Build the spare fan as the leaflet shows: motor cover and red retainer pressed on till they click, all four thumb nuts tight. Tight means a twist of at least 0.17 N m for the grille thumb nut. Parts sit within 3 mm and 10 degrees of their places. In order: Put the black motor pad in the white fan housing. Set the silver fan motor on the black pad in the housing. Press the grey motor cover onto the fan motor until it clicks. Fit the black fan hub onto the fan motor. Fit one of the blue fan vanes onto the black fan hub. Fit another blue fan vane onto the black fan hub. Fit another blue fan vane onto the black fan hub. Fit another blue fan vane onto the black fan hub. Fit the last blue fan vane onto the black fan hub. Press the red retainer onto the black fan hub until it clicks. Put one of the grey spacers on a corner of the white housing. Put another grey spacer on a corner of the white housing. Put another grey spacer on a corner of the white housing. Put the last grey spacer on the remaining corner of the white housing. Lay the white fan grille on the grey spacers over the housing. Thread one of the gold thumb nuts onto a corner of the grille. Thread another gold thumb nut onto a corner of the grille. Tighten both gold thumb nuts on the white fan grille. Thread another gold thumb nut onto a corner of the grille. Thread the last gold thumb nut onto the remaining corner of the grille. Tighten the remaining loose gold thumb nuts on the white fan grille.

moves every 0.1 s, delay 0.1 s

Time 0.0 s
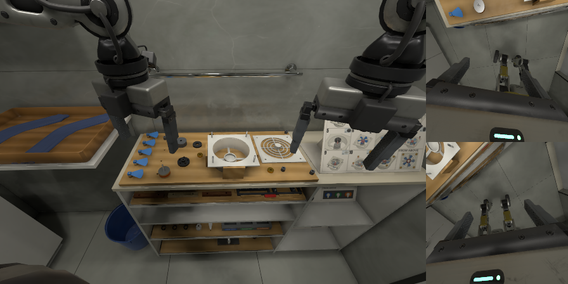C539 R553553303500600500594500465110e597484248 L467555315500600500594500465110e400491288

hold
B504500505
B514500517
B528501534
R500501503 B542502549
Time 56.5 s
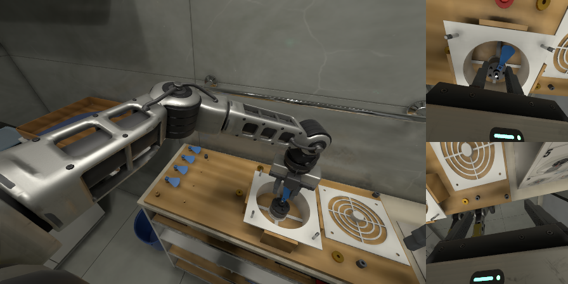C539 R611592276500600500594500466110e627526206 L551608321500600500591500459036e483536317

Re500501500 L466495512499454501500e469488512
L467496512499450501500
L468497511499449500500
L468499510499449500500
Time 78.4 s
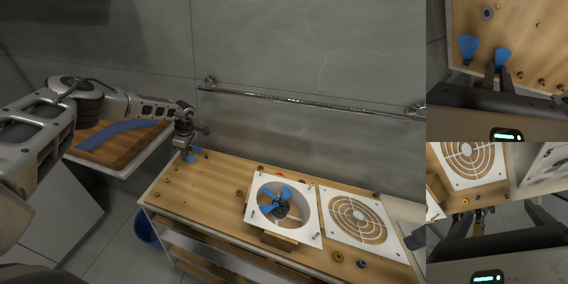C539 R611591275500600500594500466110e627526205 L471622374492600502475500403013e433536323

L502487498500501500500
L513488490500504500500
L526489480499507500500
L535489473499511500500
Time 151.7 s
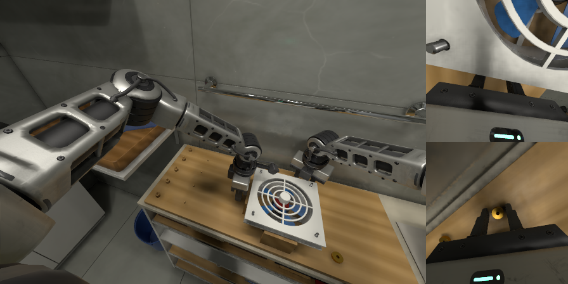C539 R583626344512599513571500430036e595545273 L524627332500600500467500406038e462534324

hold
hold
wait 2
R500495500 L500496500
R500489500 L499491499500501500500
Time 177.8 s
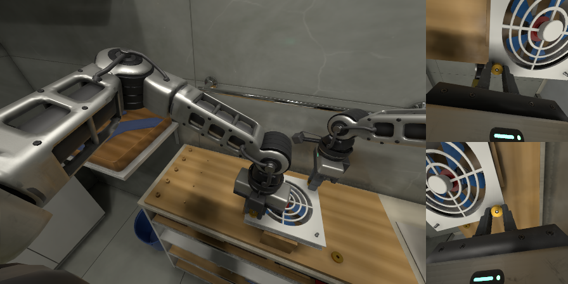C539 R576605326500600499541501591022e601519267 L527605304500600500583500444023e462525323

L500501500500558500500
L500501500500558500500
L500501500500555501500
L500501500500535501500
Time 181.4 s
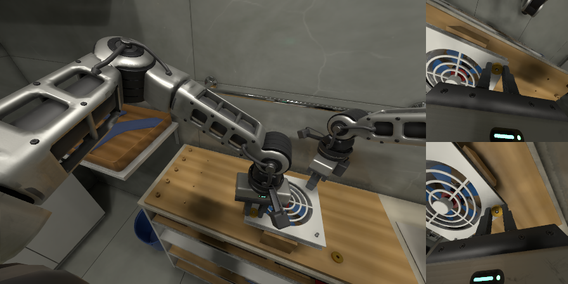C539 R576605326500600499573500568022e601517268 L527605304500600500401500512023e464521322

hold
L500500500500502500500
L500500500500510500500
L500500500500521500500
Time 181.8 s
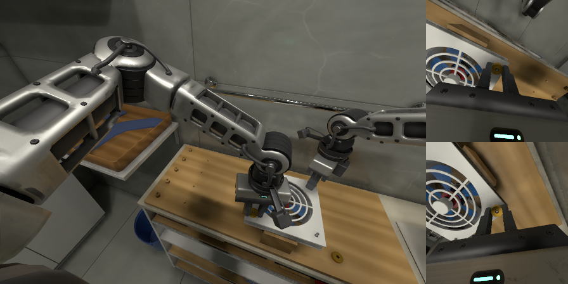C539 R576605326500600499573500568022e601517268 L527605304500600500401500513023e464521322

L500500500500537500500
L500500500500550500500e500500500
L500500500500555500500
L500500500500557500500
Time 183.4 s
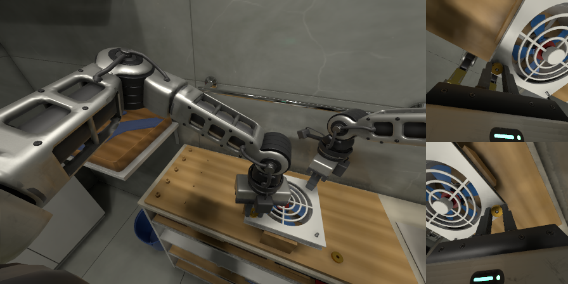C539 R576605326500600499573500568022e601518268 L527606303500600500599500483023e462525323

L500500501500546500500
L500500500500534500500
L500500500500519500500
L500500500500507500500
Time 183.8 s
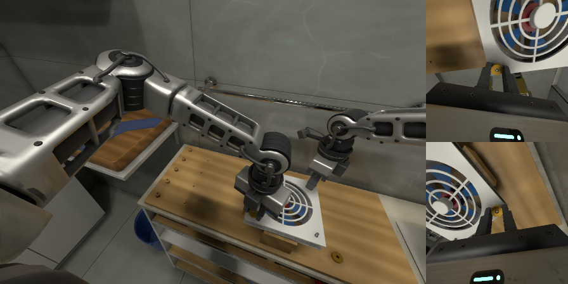C539 R576605326500600499573500568022e600517268 L527606304500600500572500431024e462526323

hold
hold
R499500501501500500510 L500500500500501500510
L500500500500501500508
hold
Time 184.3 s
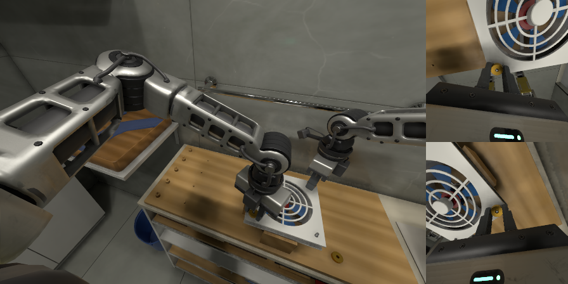C539 R576605326500600500573500568024e601517267 L527606304500600500570500429026e462526323

hold
R501500500500489500500 L500497500
R501500500500471500500 L500490500
R501500500500458500500 L492486504
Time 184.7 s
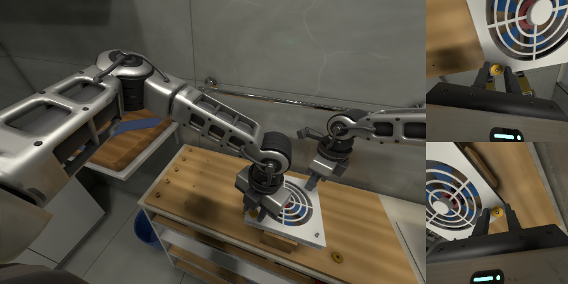C539 R575605326500600500568500573032e601518267 L527605304500600500570500428032e462525323

R500500500500454500500 L477486511
R499500500500454500500 L464487517e459489502
R500500500500454500500 L456488521e452489499
R500500499499454500500 L452489522e448491495
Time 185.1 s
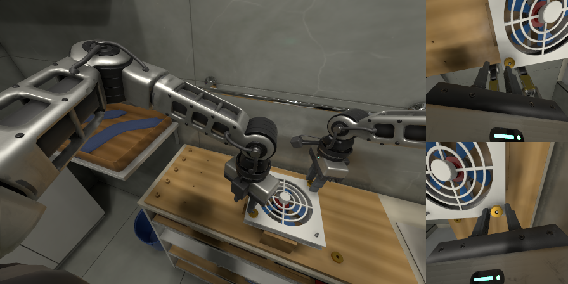C539 R575605327500600500509500600032e602520267 L518599308500600500570500428032e451521324

R500500500500454500500 L451490522
R500500501500459500500 L451491521
R500500500500468500500 L450493520
R500500500500480500481 L454495518
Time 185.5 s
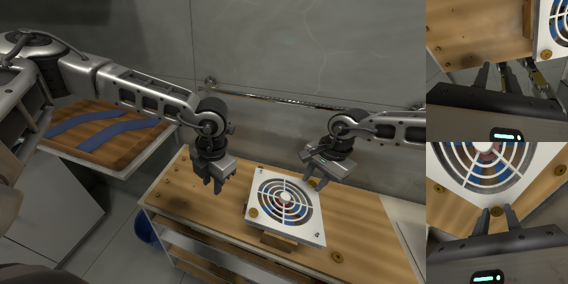C539 R575605326500600500446500584032e603522266 L497594317501600500570499428032e427519320

R500500500500492500500 L462496515
R500500500500502500500 L475498510
R500500501500509500500 L489499504e492497495
R500500501501518500500 L498500501
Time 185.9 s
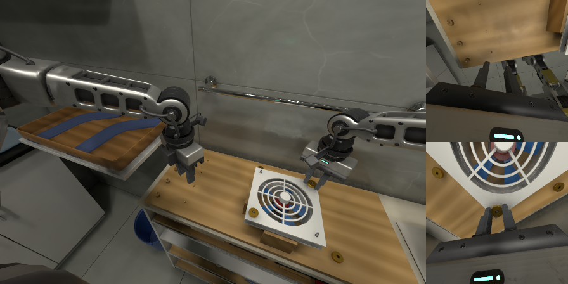C539 R576605326500600500433501574022e604523266 L481592324501600500570499428032e411521313

R500500500501527500500
R500500500500525500500e498494500
R500500500500513500500
hold
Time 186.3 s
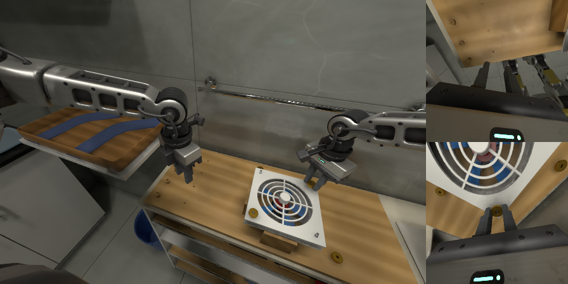C539 R576605326500600500460500592022e603522266 L480593324500600500570500428032e411520313

hold
R500500501500519500500
R500500501500535500500
R500500501500526500500
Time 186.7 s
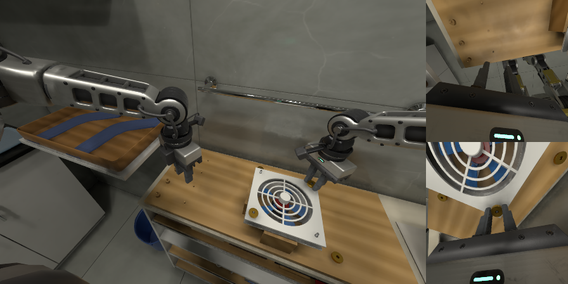C539 R576605326500600500473500596022e603521266 L480593324500600500570500428032e411520313

R500500500500510500500
hold
hold
R500500501500522500500
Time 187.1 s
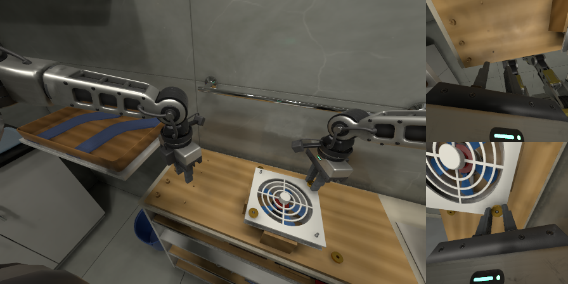C539 R576605326500600500497500600022e602520266 L480593324500600500570500428032e411520313

R500500501500541500500
R500500501500531500500
hold
hold
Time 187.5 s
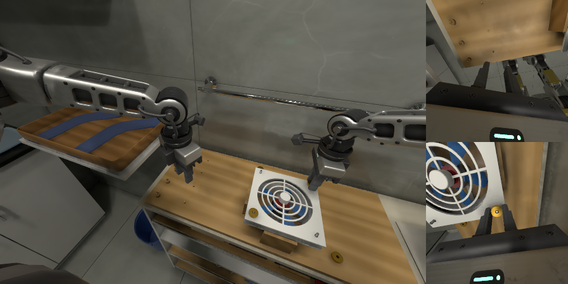C539 R576605326500600500535500594022e602519267 L480593324500600500570500428032e411520313

R500500500500500500500
hold
hold
R500500501500516500500
R500500501500529500500
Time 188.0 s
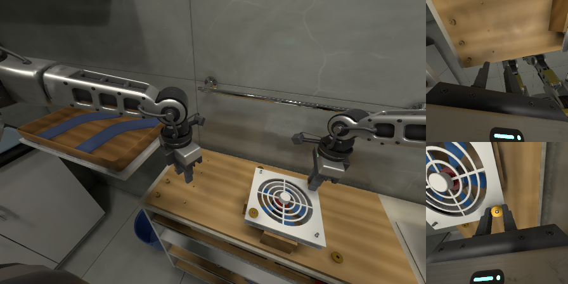C539 R576605326500600500540500592022e602519267 L480593324500600500570500428032e411520313

R500500501500521500500
hold
R500500500500501500500
hold
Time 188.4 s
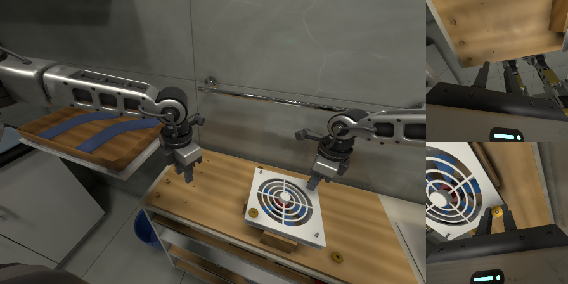C539 R576605326500600500562500579022e601519267 L480593324500600500570500428032e411520313

hold
R500500501500500500510
hold
hold
hold
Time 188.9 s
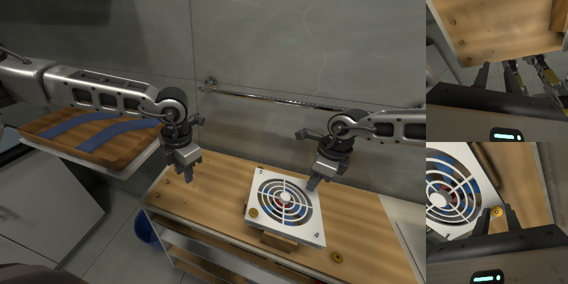C539 R576605327500600500562500579032e601519267 L480593324500600500570500428032e411520313

R500500499500497500500
R500500499500482500500
R500500500500467500500
R500501500500460500500e501503500
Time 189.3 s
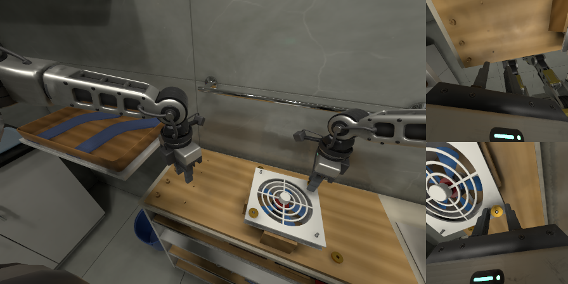C539 R576605326500600500546500589032e602519267 L480593324500600500570500428032e411520313

R500500500500460500500
R500500500500467500500
R500500500500477500481
R500500500500488500500
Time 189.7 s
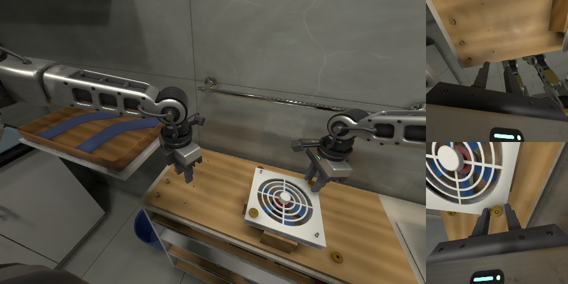C539 R576605326500600500495500600032e602520267 L480593324500600500570500428032e411520313

R500500501
hold
hold
R500500501500505500500
R500500501500511500500
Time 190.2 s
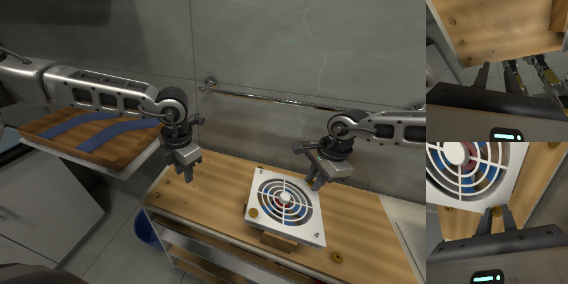C539 R576605326500600500488500599022e603521267 L480593324500600500570500428032e411520313

R500500500500519500500
R500500500500523500500
R500500500500516500500
R500500501500506500500
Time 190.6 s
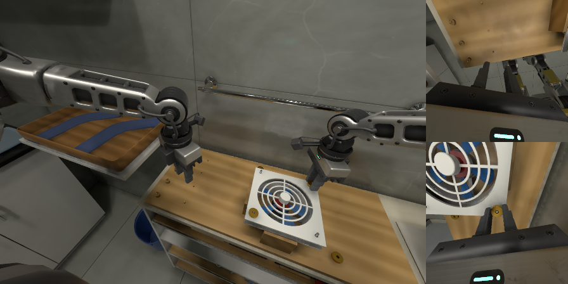C539 R576605326500600500513500599022e602520267 L480593324500600500570500428032e411520313

hold
hold
R500500500500521500500
R500500500500538500500
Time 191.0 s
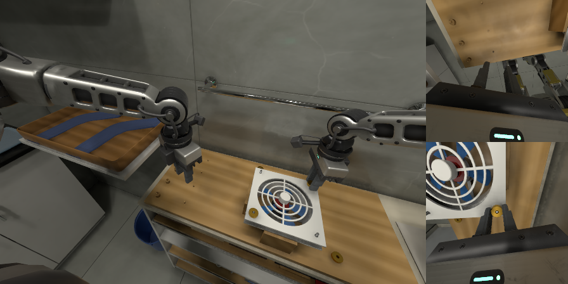C539 R576605326500600499518501598022e602520267 L480593324500600500570500428032e411520313

R500500500500528500500
hold
hold
hold
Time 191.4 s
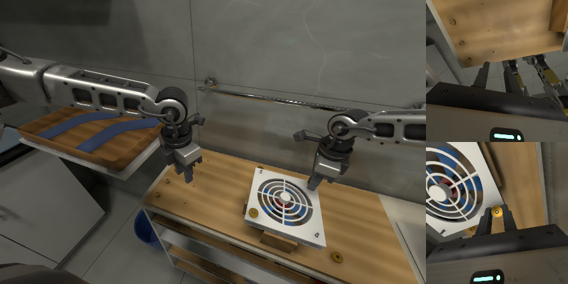C539 R576605326500600499553501585022e602519267 L480593324500600500570500428032e411520313

R500500500500500500510
hold
hold
hold
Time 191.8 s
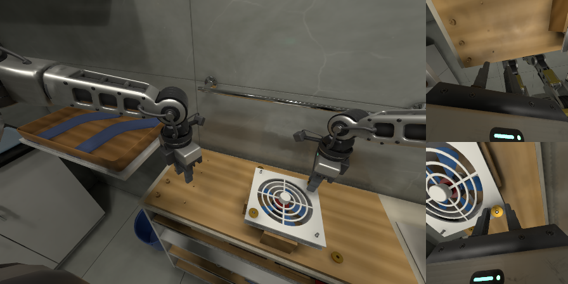C539 R576605326500600500553500585032e602519267 L480593324500600500570500428032e411520313

R500500500500490500500
R500500500500474500500
R500500500500463500500e501501499
R500500500500459500500
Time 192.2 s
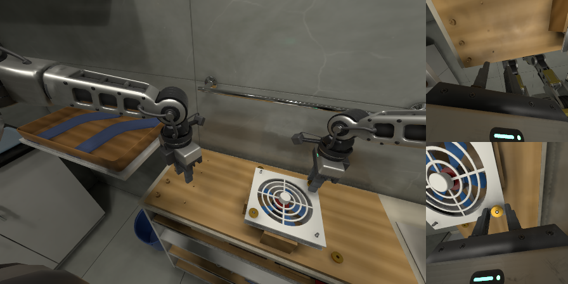C539 R576605326500600499529501596032e602520267 L480593324500600500570500428032e411520313

R500500500500463500500
R500500500500471500500
R500501500500482500481
hold
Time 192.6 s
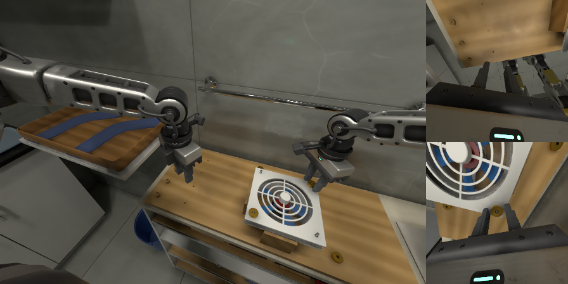C539 R575605326500600500480500598032e603521266 L480593324500600500570500428032e411520313

hold
R500500501500500500500
R500500501500503500500
R500500501501508500500
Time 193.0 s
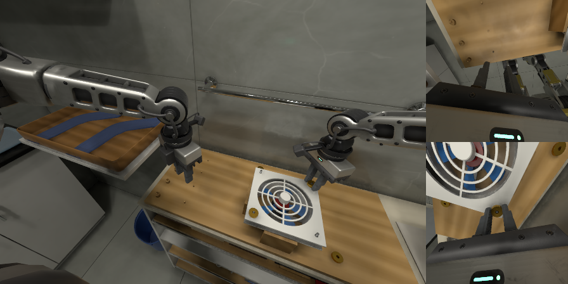C539 R576605326500600499478501597023e603521267 L480593324500600500570500428032e411520313

R500500501501516500500
R500500501500526500500
R500500501500524500500
R500500500500512500500
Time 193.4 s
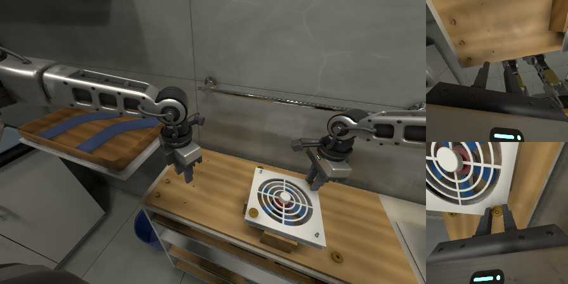C539 R576605326500600500506500600023e602521267 L480593324500600500570500428032e411520313

hold
hold
R500500500500523500500
R500500500500542500500
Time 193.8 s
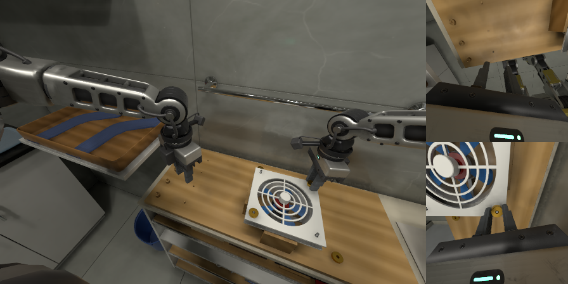C539 R576605326500600500516500599022e602520267 L480593324500600500570500428032e411520313

R500500500500531500500
R500500500500511500500
hold
hold
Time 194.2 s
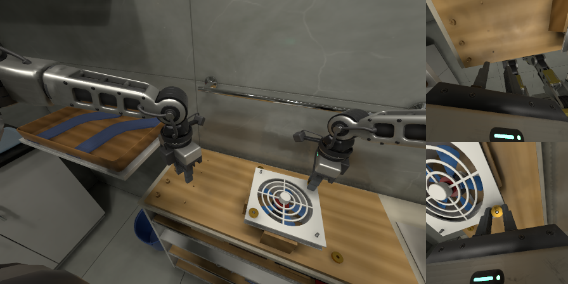C539 R576605326500600500551500586022e602519267 L480593324500600500570500428032e411520313

R500500500500500500510
hold
hold
hold
R500500500500490500500
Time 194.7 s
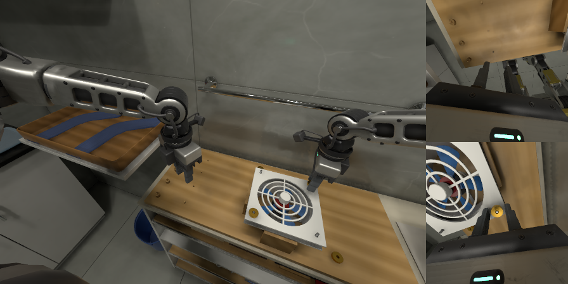C539 R576605326500600500551500586032e602519267 L480593324500600500570500428032e411520313

R500500500500474500500e500500500
R500500500500463500500
R500499501500459500500
R500500500500463500500
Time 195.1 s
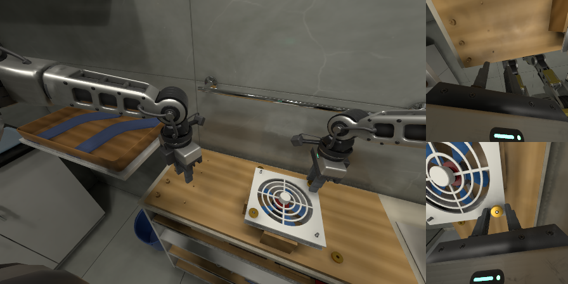C539 R575605326500600500520500598032e602520267 L480593324500600500570500428032e411520313

R500500500500471500500
R500500500500482500481
R500500500500492500500
hold
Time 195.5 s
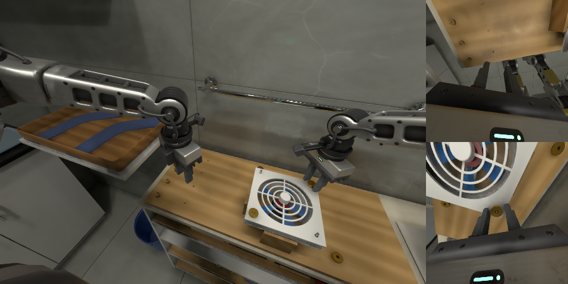C539 R575605326500600499476501597023e603521266 L480593324500600500570500428032e411520313

hold
R500500501500504500500
R500500501500510500500
R500500501501520500500
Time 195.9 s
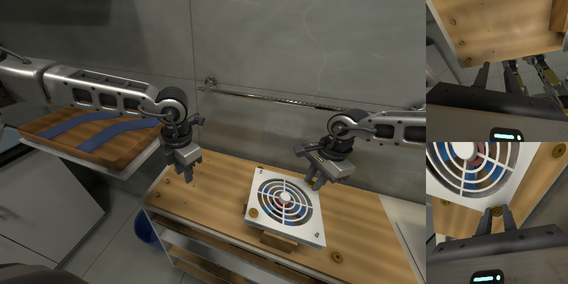C539 R575605326500600499476501597023e603521266 L480593324500600500570500428032e411520313

R500500501501531500500
R500500501500528500500
R500500500500514500500
hold
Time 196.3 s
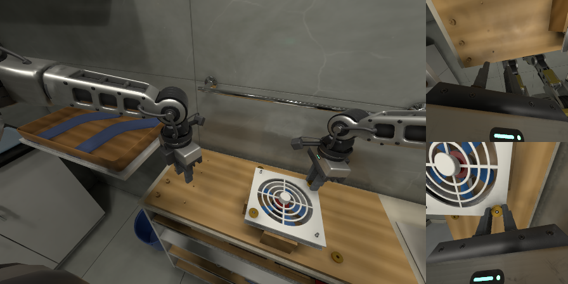C539 R576605326500600500512500599023e602520267 L480593324500600500570500428032e411520313

hold
R500500500500500500510
hold
hold
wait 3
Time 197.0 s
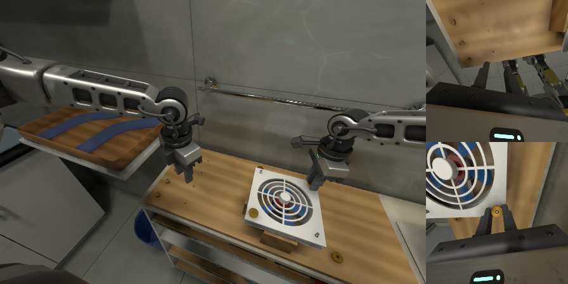C539 R575605326500600500516500599027e602520267 L480593324500600500570500428032e411520313

R500500500500496500500
R500501500500477500500
R500501500500457500500
R500500500500448500500e502504499
